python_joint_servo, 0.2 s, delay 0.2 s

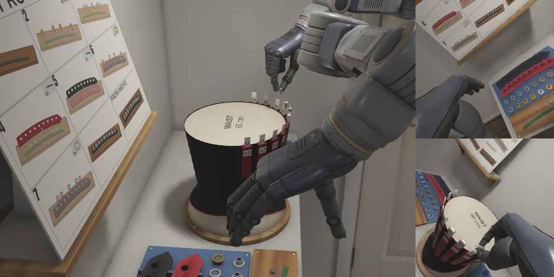R joints 83 86 -81 119 90 -51 3, 444 -220 303, 16 13 -98, 82 54 20, 0, tips 15 38 124, 17 56 125, 7 45 62, -10 43 55, -22 42 50. L joints -14 101 72 106 -68 -104 -86, 430 393 363, 0 0 -100, -100 0 0, 96, tips 15 12 123, 21 -106 124, 4 -106 125, -13 -107 122, -28 -104 102. Torso joints 623. Base. Camera 445 861 728, 14 -87 -46, -99 -14 -5
right.servo_j([1.452, 1.508, -1.414, 2.080, 1.573, -0.885, 0.051])
right.gripper.move(0.000)
right.move_thumb(0.015, 0.038, 0.124)
right.move_index(0.017, 0.056, 0.125)
right.move_middle(0.007, 0.045, 0.062)
right.move_ring(-0.010, 0.043, 0.055)
right.move_little(-0.022, 0.042, 0.050)
left.servo_j([-0.250, 1.760, 1.260, 1.856, -1.181, -1.818, -1.505])
left.gripper.move(0.096)
left.move_thumb(0.015, 0.012, 0.123)
left.move_index(0.021, -0.106, 0.124)
left.move_middle(0.004, -0.106, 0.125)
left.move_ring(-0.013, -0.107, 0.122)
left.move_little(-0.028, -0.104, 0.102)
torso.move(0.623)
base.move(0.000, 0.000, 0.000)

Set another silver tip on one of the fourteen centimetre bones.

right.servo_j([1.460, 1.503, -1.439, 2.083, 1.560, -0.854, 0.050])
right.move_thumb(0.016, 0.047, 0.121)
right.move_index(0.018, 0.047, 0.122)
right.move_middle(0.007, 0.044, 0.063)
right.move_ring(-0.010, 0.043, 0.056)
right.move_little(-0.021, 0.042, 0.051)
left.servo_j([-0.250, 1.762, 1.258, 1.855, -1.183, -1.819, -1.503])
torso.move(0.622)
